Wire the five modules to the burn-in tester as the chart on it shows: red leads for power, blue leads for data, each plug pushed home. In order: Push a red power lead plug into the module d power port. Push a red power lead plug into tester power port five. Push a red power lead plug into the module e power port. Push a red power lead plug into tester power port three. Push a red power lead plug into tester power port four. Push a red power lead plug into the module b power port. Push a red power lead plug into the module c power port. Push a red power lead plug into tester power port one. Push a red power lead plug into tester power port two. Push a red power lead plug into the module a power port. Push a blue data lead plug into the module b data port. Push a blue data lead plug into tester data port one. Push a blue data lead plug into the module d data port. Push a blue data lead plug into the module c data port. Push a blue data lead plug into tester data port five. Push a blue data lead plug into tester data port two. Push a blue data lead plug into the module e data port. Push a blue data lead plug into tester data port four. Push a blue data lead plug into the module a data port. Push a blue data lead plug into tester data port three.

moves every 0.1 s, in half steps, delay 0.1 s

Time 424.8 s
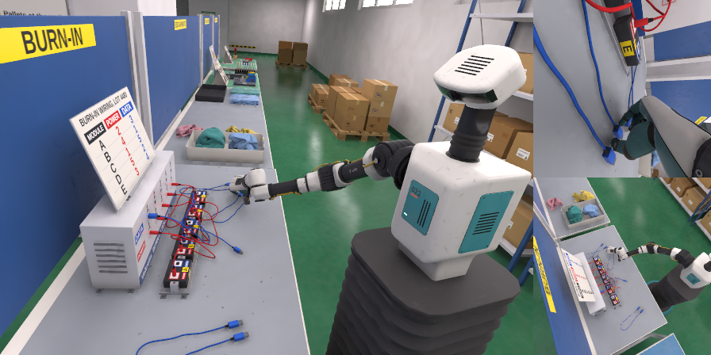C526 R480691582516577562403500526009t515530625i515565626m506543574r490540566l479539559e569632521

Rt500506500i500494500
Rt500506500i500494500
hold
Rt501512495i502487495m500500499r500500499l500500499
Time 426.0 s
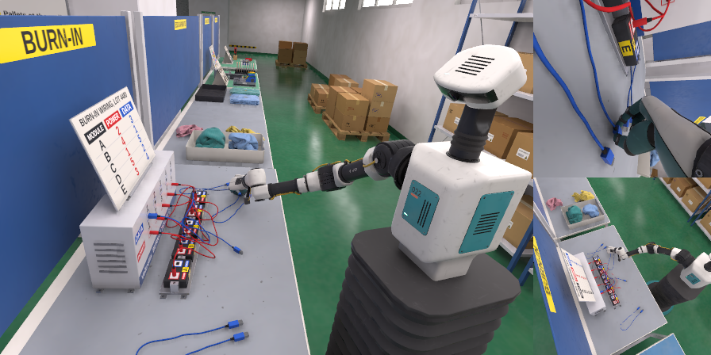C526 R479689582516576563403499526000t513537624i525558626m507543568r490540560l479540554e569632521

R504466500t509529486i497471484m500500497r500501498l500501498
R499446497t513522491i501477489m500500497r500501498l500501498
R498440487499502502500t513516495i501486495m500500497
R493446467495506509500t512515495i502488496m500501498r499501499l500501499
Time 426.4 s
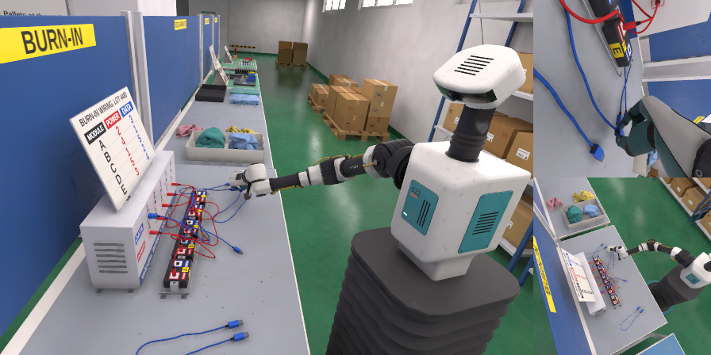C526 R479682582516577562403499526002t515534624i516558625m507544564r491541557l479541551e572625527

R484456441491512516500t506516495i502488496
R478466420488518523500t500516495m500501499r499501499
R475468409485522528500
R475468409482522533500
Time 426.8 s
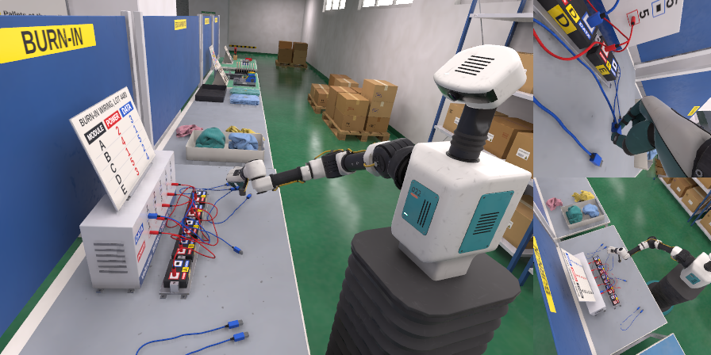C526 R475675568511583555408488537002t519535625i516560626m507545562r490542556l478542551e573622529

R475466411481522535500t499516494i503484494r500502500
R477466417480524537500t500519492i504481492
R474464418479526539500t499514495i502486495
R474464422478526540500
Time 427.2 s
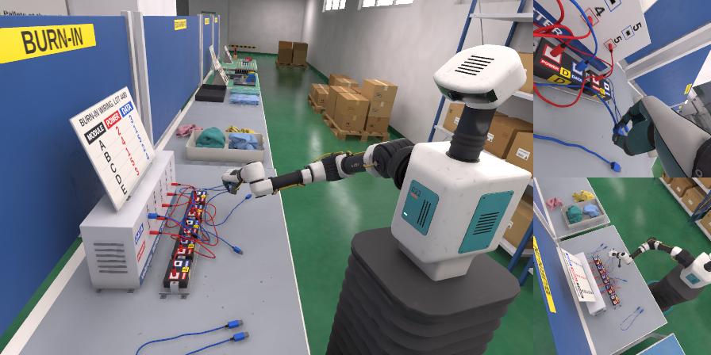C526 R470669551496591542420472553002t517535624i517560626m507545562r490543556l478542551e572625527

R475464425476526539500
R474464431475526541500
R472464435474526543500
R470466438472526544500
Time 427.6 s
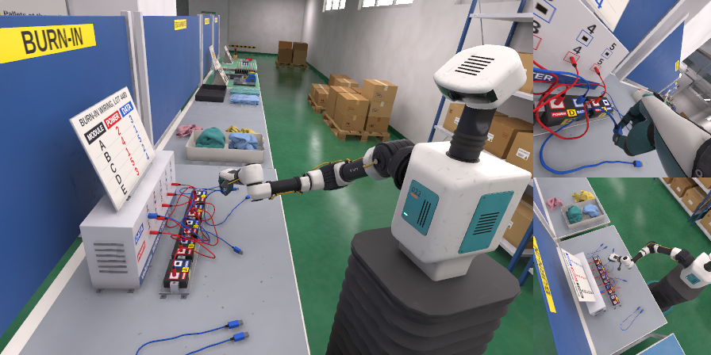C526 R465664538479593530438464569002t516535624i516560625m507545562r490543556l478542551e571631522

R468468442470526543500
R466470445467526544500
R463474448467526544500
R459478450465526543500
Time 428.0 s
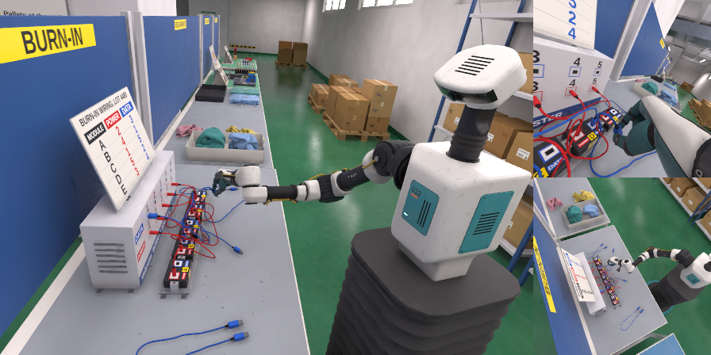C526 R457658527456588516463466586002t516535624i516560625m507545562r490543556l478542551e567639513

R454484450464524542500
R447490451462522541500
R444500451461520538500
R445512454464516533500
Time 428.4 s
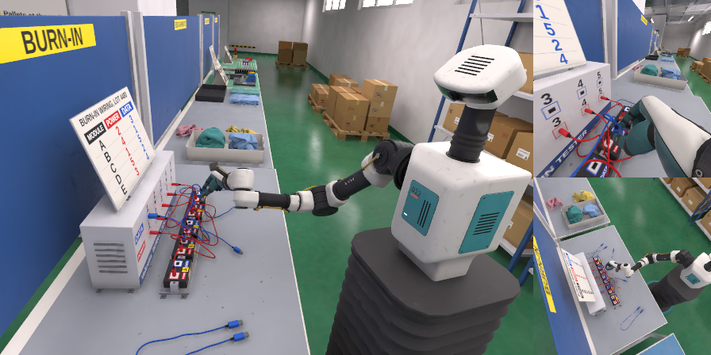C526 R445655515433574502487485598002t516535624i516560625m507545562r490543556l478542551e558647497

R452524458470512527500i503485495
R466540470479508518500
R485556485t500514495
R497560496
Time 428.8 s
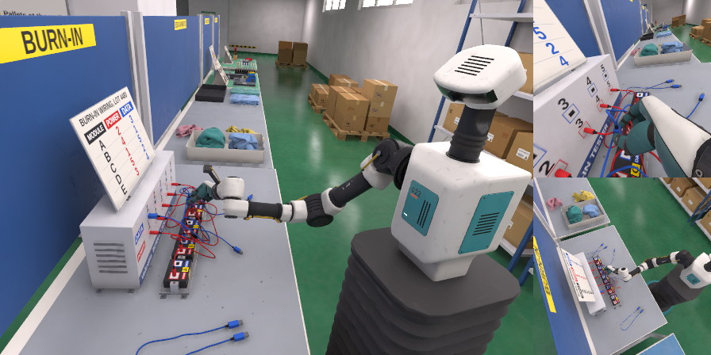C526 R437663509424564496495500600002t516535624i517560626m507545562r490543556l478542551e554650488

R503552499
R503540499
R503526499
R503514499
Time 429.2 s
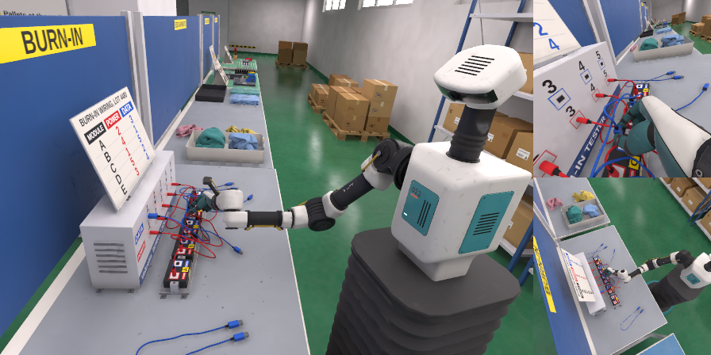C526 R437671509423564496495500600002t514535624i517560626m507545562r490543556l478542551e555651486

hold
hold
hold
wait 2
R502502496498510492500
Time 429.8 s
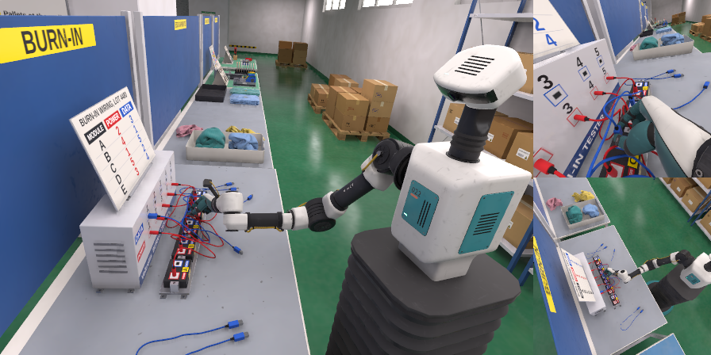C526 R437673509424564496495500600002t514535624i517560626m507545562r490543556l478542551e555651486

R503508495494518485500
R502506492495516488500
hold
R501498498499502497500
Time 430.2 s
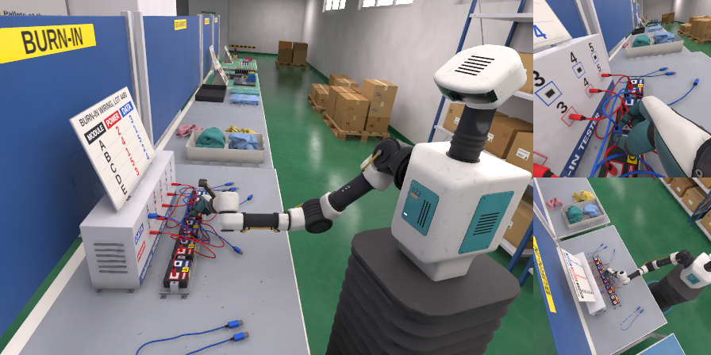C526 R438675509428569500503502600002t514535624i517560626m507545562r490543556l478542551e552650482

R503496499
hold
hold
hold
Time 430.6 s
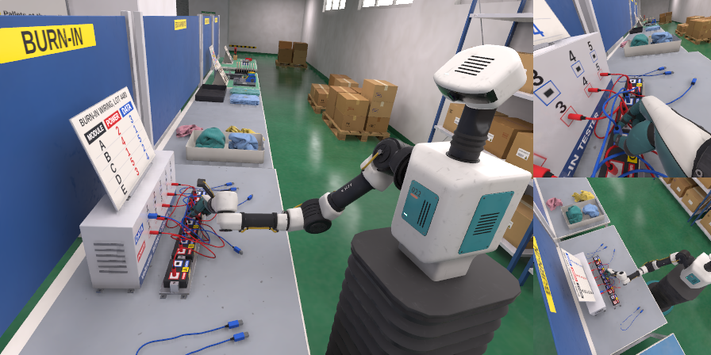C526 R438675509429570501504503600002t514535624i517560626m507545562r490543556l478542551e551650481

R501502498501498498500
R501506498
R501508498
R501506498501500498500
R503506499
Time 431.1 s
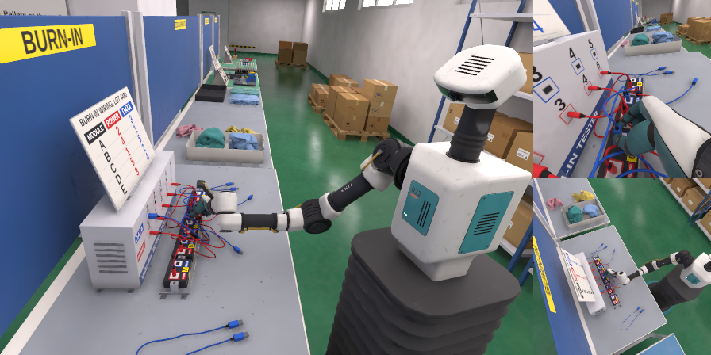C526 R438676509429571500503502600002t514535624i517560626m507545562r490543556l478542551e551650481

R503504499
R503504499t502516495i501483494m500500501
Rt502520493i502480492
Rt503523491i504477490
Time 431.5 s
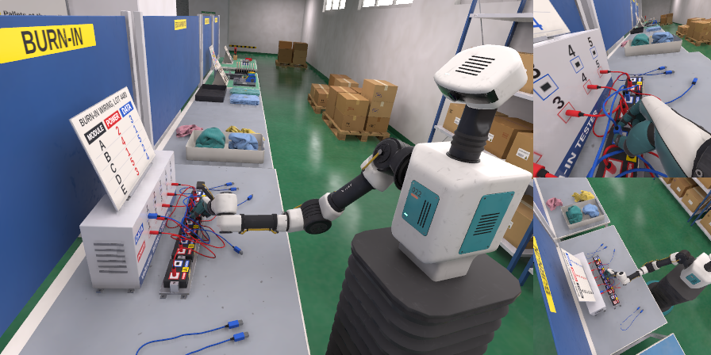C526 R438677509430571501503502600002t515535624i516560626m507545562r490543556l478542551e551650481

Rt504526489i505474488
Rt504529487i506472486
Rt504532485i506469484
hold
hold
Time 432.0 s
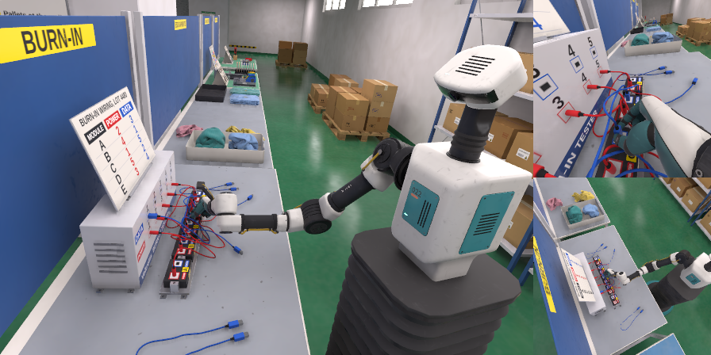C526 R438677509430571501503502600001t515536624i516559625m507545563r490543556l478542551e551650481

R501504498
R501506498
hold
hold
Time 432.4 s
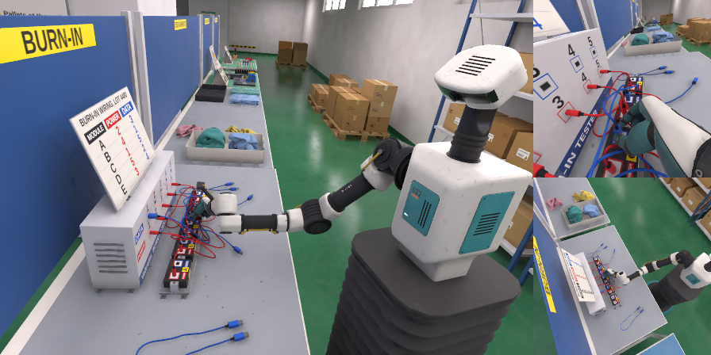C526 R438677509430571501503502600001t515536624i517559625m507545563r490543556l478542551e551650480

hold
R501508498
R502512496
R502516496
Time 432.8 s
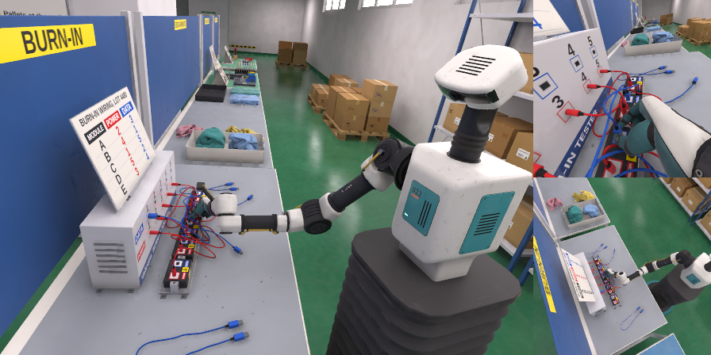C526 R438678509430571501503502600001t515536624i517559625m507545563r490543556l478542551e551650480

R502514496
R502514496
hold
hold
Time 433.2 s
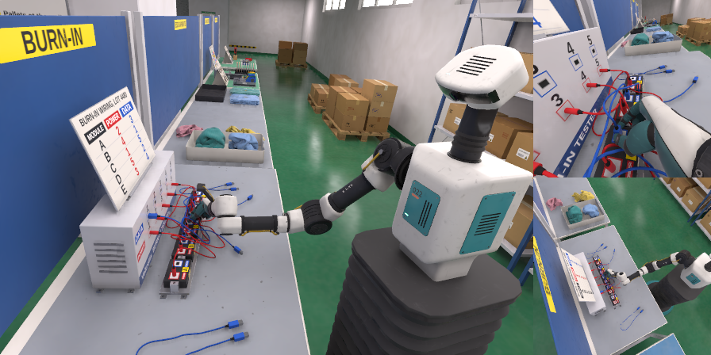C526 R438679509429571501503502600001t515536624i517559625m507545563r490543556l478542551e551650480

R501514498
R501518498
R502520496
R502520496
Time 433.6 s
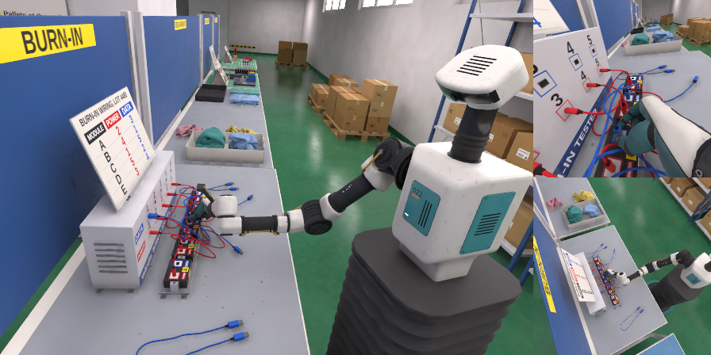C526 R438679509429570501503501600001t515536624i517559625m507545563r490543556l478542551e551650480

R502520496
hold
hold
R502522496
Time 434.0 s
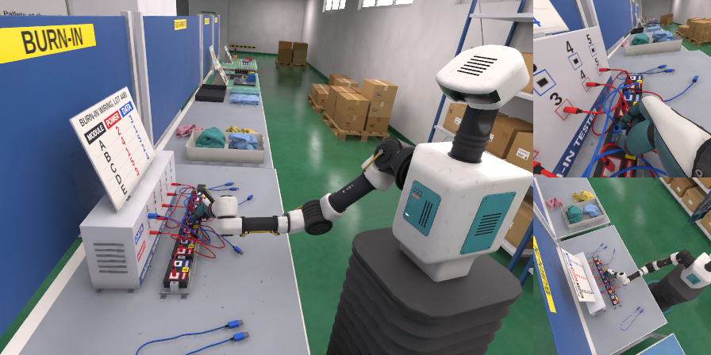C526 R438680509429570501503502600001t515536624i517559625m507545563r490543556l478542551e551651480

R502518496
R503520495
hold
hold
R502510496
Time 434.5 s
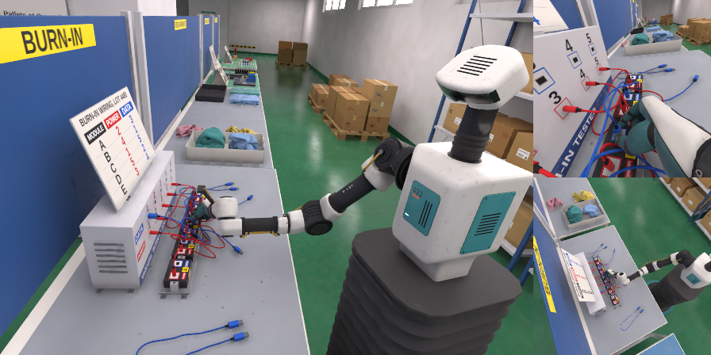C526 R438680508429570501503501600001t516536624i517559625m507545563r490543556l478542551e551651480

R502504496
R501496498
R501490498
R501490498
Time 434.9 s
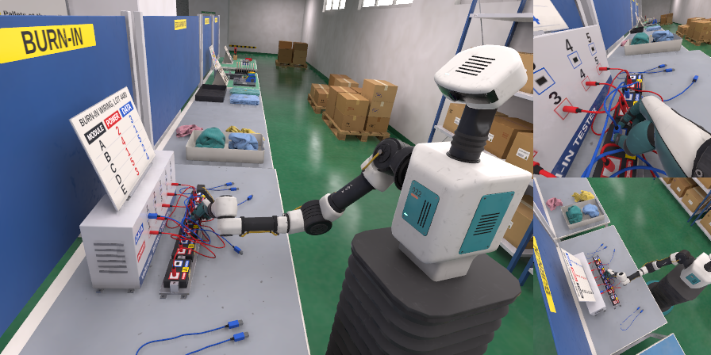C526 R438680509430571501503502600001t514536624i517559625m507545563r490543556l478542551e551651480

Rt504528488i505472487r500500499
R504492497t503520493i503479492m500501499
Rt502515495i502485494
Rt503518494i503481493
Rt504522492i504477491
Rt504523491i504476490m500499501
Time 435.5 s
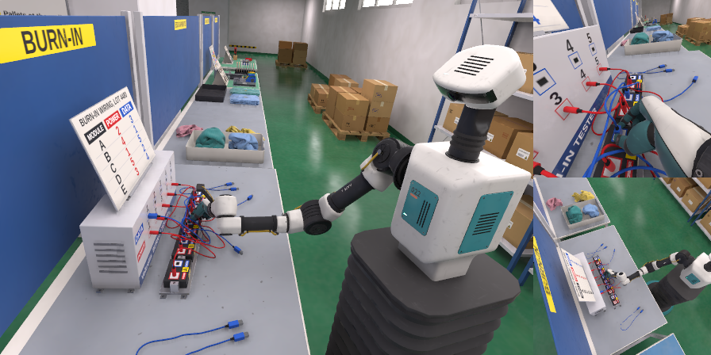C526 R438679508430571501503502600002t514536624i515560626m507546562r490543556l478542551e551651480

R503496499t503515494i503484493m500500502r500499502l500499501
R501496498t502500499i500498498m500500506r500499503l501499503
Rt500490500i497508499m500498508r500498508l501498507
R503496499t501488500i498510500m500498506r500499505l500498505
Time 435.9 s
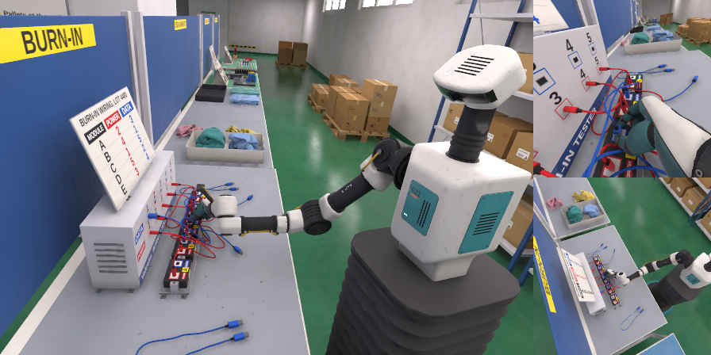C526 R438679508430571501503502600004t514534624i517561625m507545566r490542558l478541553e551651480

R510494499t501488500i498510500m499500503l500499502
R519490499t501491500i498507500m499500502r500500502l500500502
R533486498m500500502
R547484498m500500502r500500502
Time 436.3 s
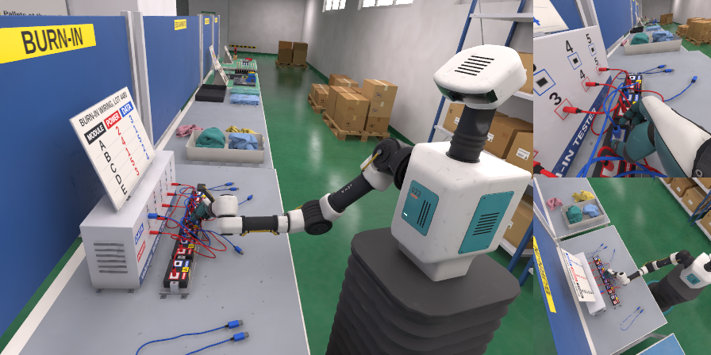C526 R439678508430571501503502600020t515522624i515571625m506544571r490541563l478539558e554652482

R561482497i500499501m500500502r500500502l500500501
R573478499t500500501i500497501m500500502
R590474499t500503500r500499501
R598472499501498498500t499505500i500496499l501500501
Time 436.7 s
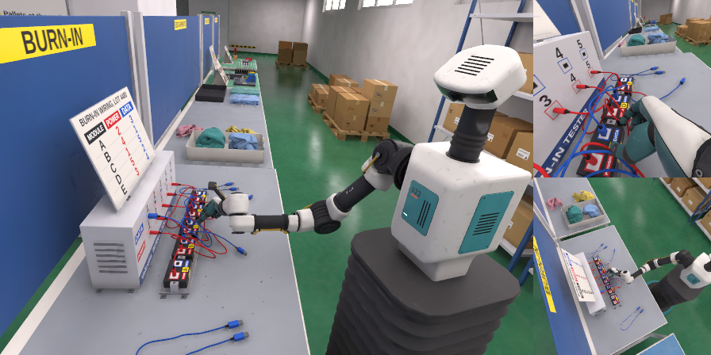C526 R452675508430571501503502600022t516520624i515571626m506543574r490541566l478539559e566654491

R588472502512486486500t500503500i501495499
R566472504524474472500t500507499i501490498m500500499r500500499l501500499
R543476505534464459500t500502500i500497500m499500500r500500499l500499500
R527480505537460454500t501508498i501494498m500500498r500500498l500500499
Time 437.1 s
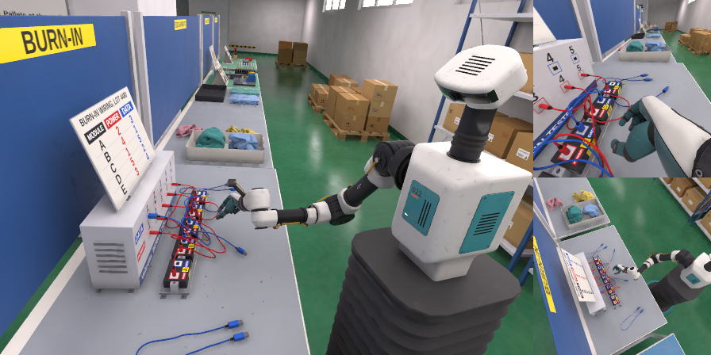C526 R467671509436577501495494600014t515525624i516565625m506543574r490540566l479539559e575652501

R518482505538458450500t500499501i500505501m500500501r500500501l500500501
R513484505540456451500i499505501
R511486504539458453500t499496501
R509486505537460457500
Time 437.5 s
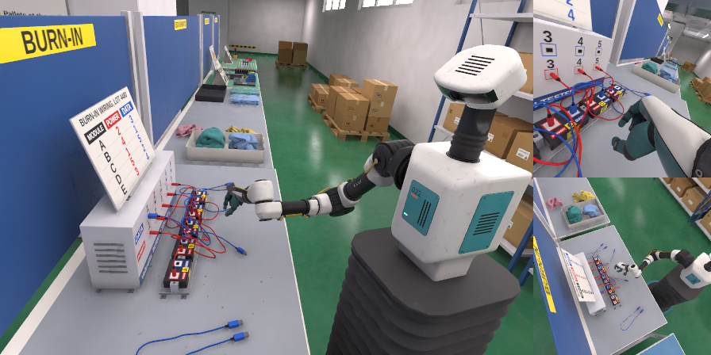C526 R472669511462592509463476590012t515527624i516566625m506543574r490540566l479539560e575648507

R507486504530466462500
R504488502526472469500
R503492499520480477500
R501496498513488484500
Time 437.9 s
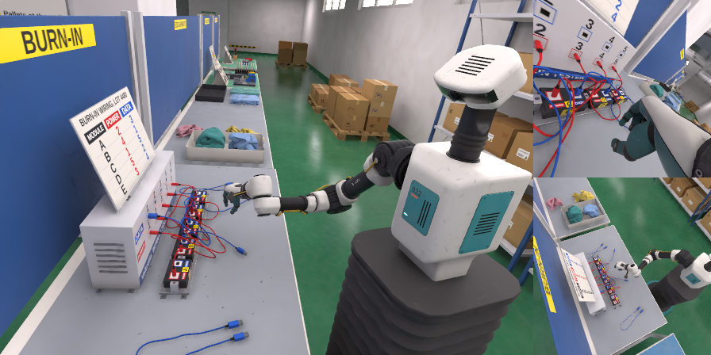C526 R474667513483596523436472571014t515526624i515567625m506543574r490540566l479539560e573647507

R501496498506494494500
hold
hold
R501496498500500500500
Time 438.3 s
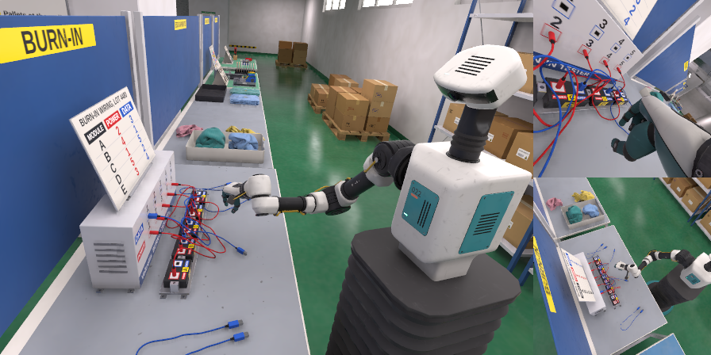C526 R474666513488595528430472566014t515526624i515567625m506543574r490540566l479539560e572647506

hold
hold
B502497496
B509487484
B517474468
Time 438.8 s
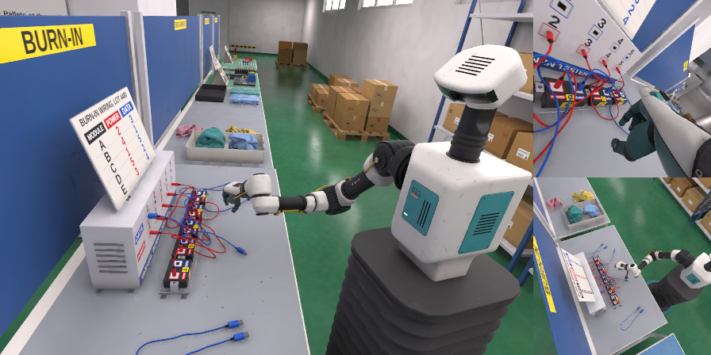C526 R475665516489595528431472567014t515526624i515567625m506543574r490540566l479539560e572647509

B525463454
B529455445
B531453442
B528456447
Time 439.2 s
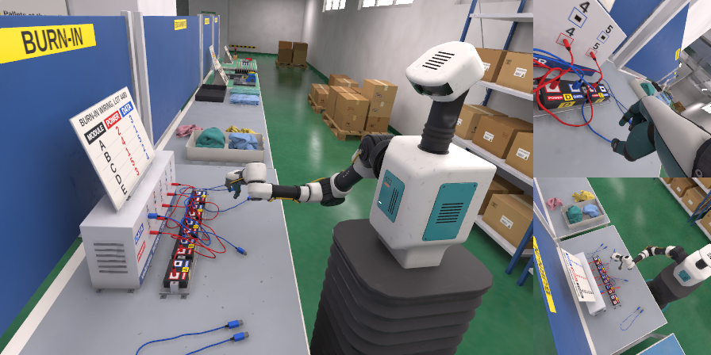C526 R474667550493595529442473577014t515526624i515567625m506543574r490540566l479539560e570647527

B522466458
B514478473
R509488487 B506492488
hold
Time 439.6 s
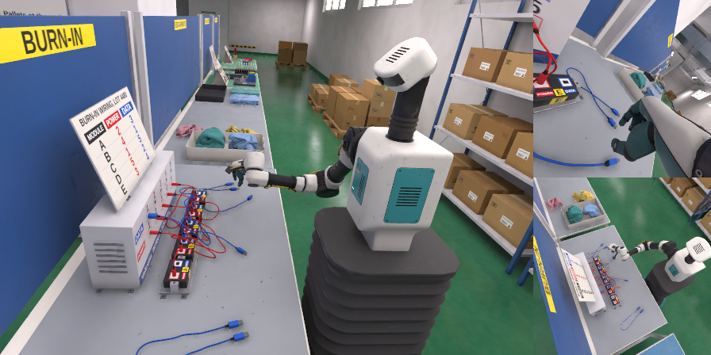C526 R477667570496596529449473582015t515526624i515567625m506543575r490540566l479539560e571647538

hold
hold
hold
hold
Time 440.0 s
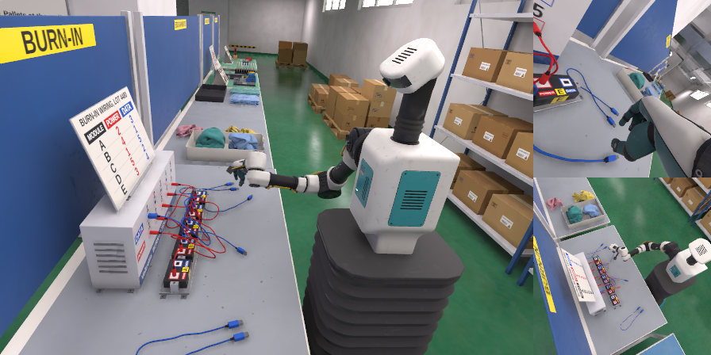C526 R478666568496595530449472581015t515526624i515567625m506543575r490540566l479539560e570647537

hold
hold
hold
hold
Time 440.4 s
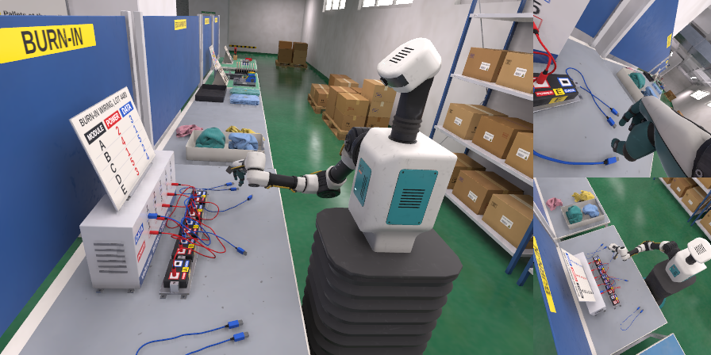C526 R477666569496595530449473581015t515526624i515567625m506543575r490540566l479539560e570647538

hold
R501500498503496495500
R503502499505490487500
R509504500510482478500
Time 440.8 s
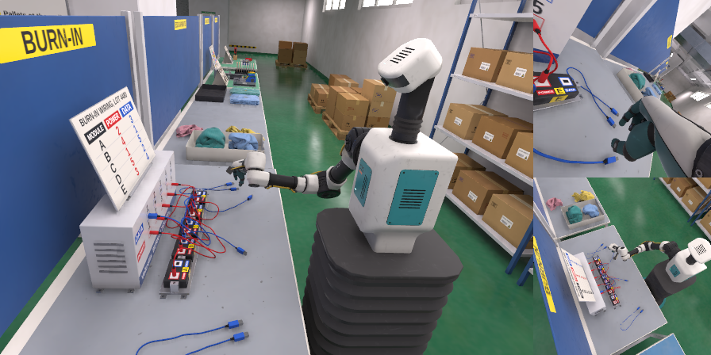C526 R478667568498595531446473579015t515526624i515567625m506543575r490540566l479539560e570648537

R515508501513476468500
R523514504517470461500
R528520504518466455500
R530524507519464453500
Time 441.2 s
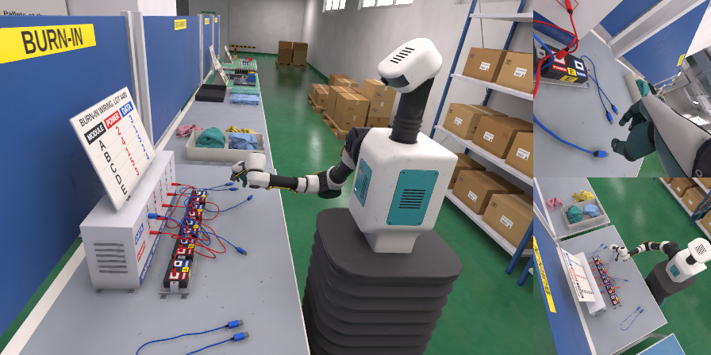C526 R482670570514590542426482565015t515526624i515567625m506543575r490540566l479539560e572648537

R530528507518464455500
R526528507516470463500
R519528503514478471500
R511524501508486481500
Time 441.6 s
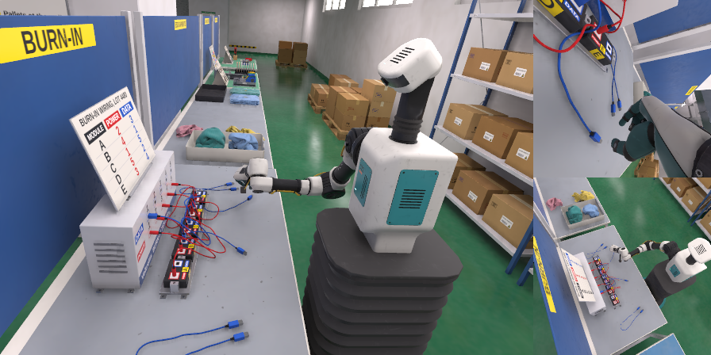C526 R488675572527579556412497547015t515526624i515567625m506543575r490540566l479539560e575649537

R504520500
R503510499502498496500
hold
hold
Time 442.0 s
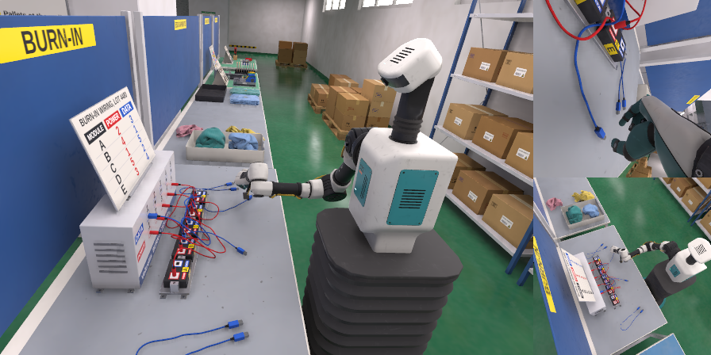C526 R489678572529576558410500544015t515526624i515567625m506543575r490540566l479539560e576650535

hold
hold
hold
R496498498
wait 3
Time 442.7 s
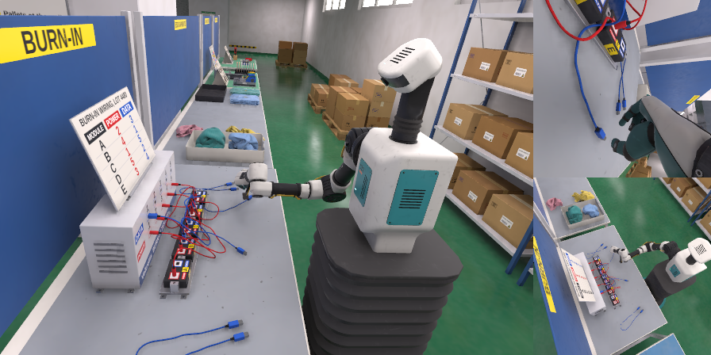C526 R488678572529576558410500544015t515526624i515567625m506543575r490540566l479539560e575650535

R504506502
R505518507499502502500
R508532511499504502500
R507540513499506502500
R506540510500506500500
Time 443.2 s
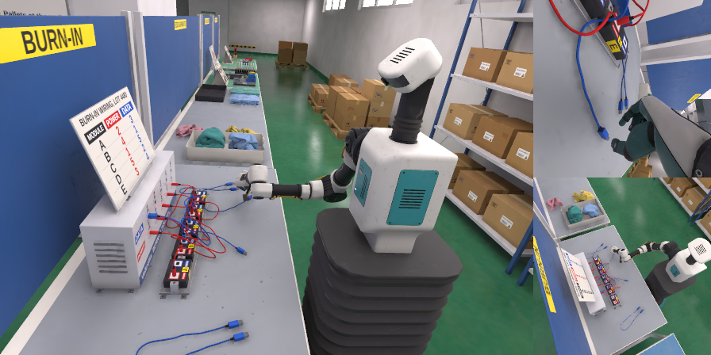C526 R489682574529577557411500545015t515526624i515567625m506543575r490540566l479539560e576650535

R503534506
R502524501
R503516499
R501508498
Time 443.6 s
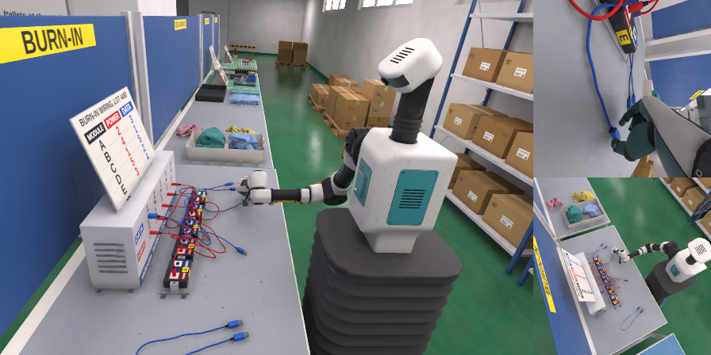C526 R490690576530577556412500548015t515526624i515567625m506543575r490540566l479539560e576652532

R501506498
hold
hold
Rt500506500i500495500
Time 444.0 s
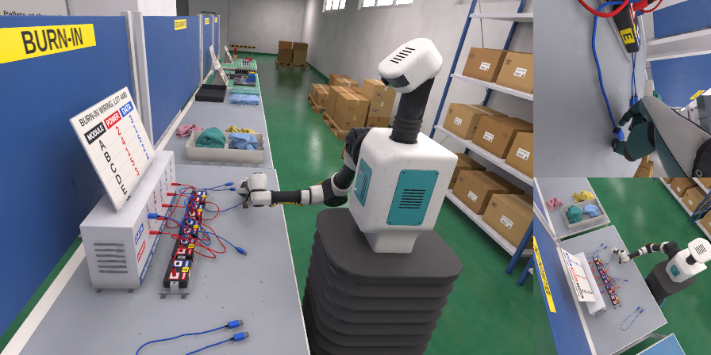C526 R490691576530577556412500548014t515526624i515567625m506543575r490540566l479539560e576653531

hold
Ri501494500
R501500498t501505500i501494500
Ri501494500
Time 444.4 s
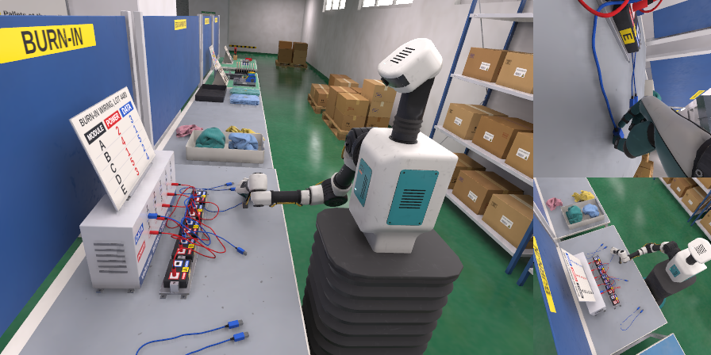C526 R490691576530577557412499548006t515532624i515562626m506543574r490540566l479539560e576653531

R501500498t500504500i501493500
Rt500504500i501492499
Rt500505500i501491499
Rt501507498i502490497m500500499r500500499l500500499
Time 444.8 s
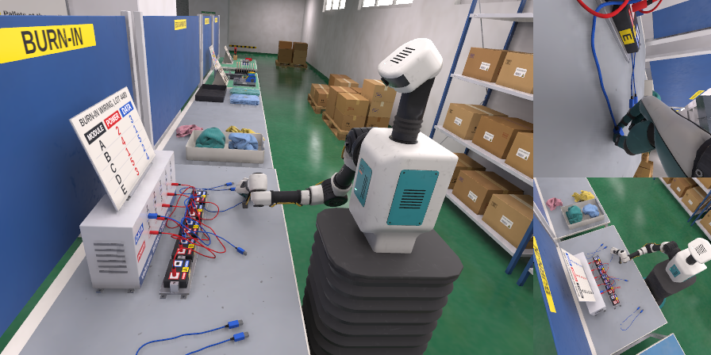C526 R490691576530577557412499547001t515535625i515559627m506543574r490540566l479539560e576653531

Rt502519492i504479491m500500497r500500497l500500497
Rt504530486i507469484
Rt504531484i506467482m500500497r500500497l501501497
Rt504531485i506466482m500500497r500500497l501501497
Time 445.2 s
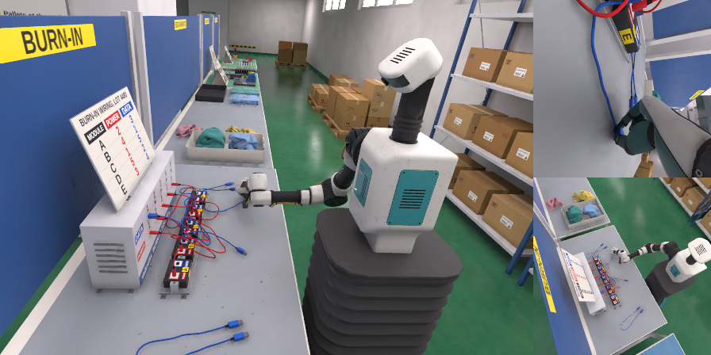C526 R490691576530577557412499547000t515537624i516557626m506544571r490540563l479539557e576653531

Rm500500497r500500497
Rm500500497r500500497l500500498
Rm500500497r500500497l500500498
hold
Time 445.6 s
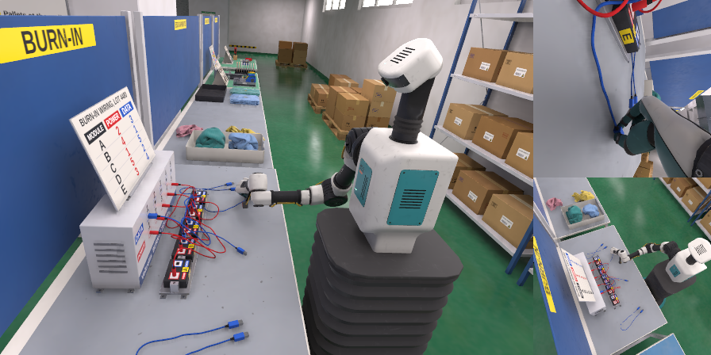C526 R490691576530577557412499547000t515537624i516557626m506544568r490540560l479540554e576653531

Rm500500497r500501498l500501498
hold
Rt505530485m500500497r500501498
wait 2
R502494496m500501499r499502499l500501499
R502484496
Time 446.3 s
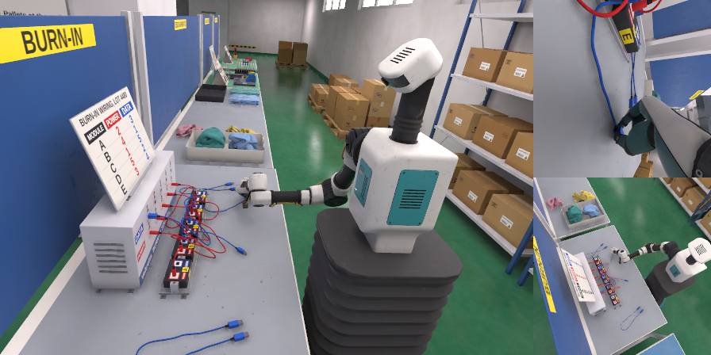C526 R490691576530577557412499548000t515537624i516557626m506544563r490541556l478541552e576653531

R501468498
R498452499t504523490i504473487
R495440497501496498500t503515495i502481493m500501499r500501499
R488434493501492494500t503514495i502483493
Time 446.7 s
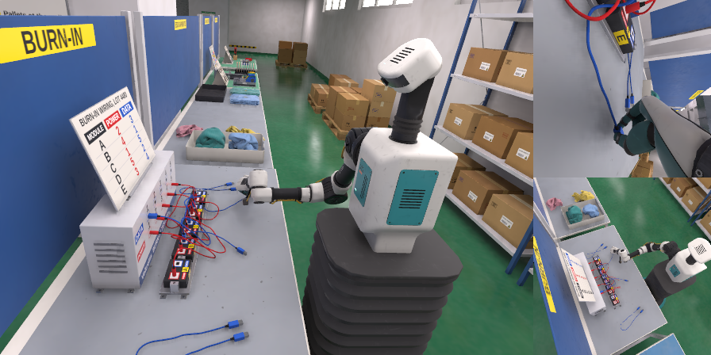C526 R490686576530577556412500548000t515537624i517557626m506545563r490543556l478542551e577651534

R469434490504482484500
R450436487506472476500
R436436483509462471500
R433436481512458470500
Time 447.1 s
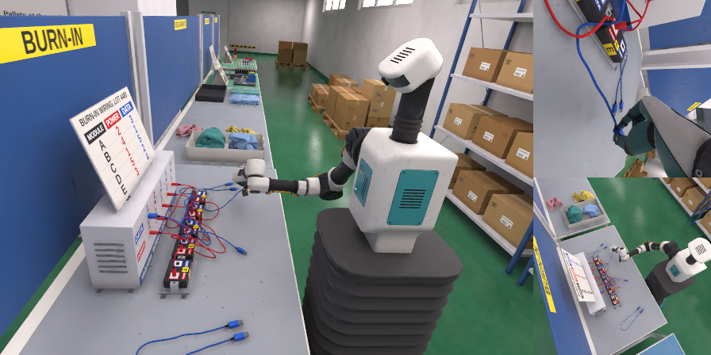C526 R483672574530572563407509535001t516536624i516557626m506546562r490544555l478542551e567649534

R433436481515456469500t503519493i504480492m500499501r500500501
R435438481515454469500t503522492i504477491
R438438480516454470500t503525490i503474488
R440440481519452469500t505527488i500471485
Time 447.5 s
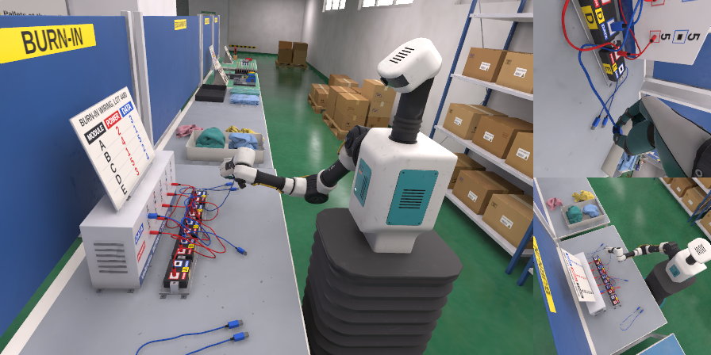C526 R471662572524561575404525511000t515537624i522557626m506545563r490543556l478542551e556650529

R441444479522452469500t507530486i504468483
R444448478523452470500t508531485i507467483
R444450478526452469500
R446454477528452470500
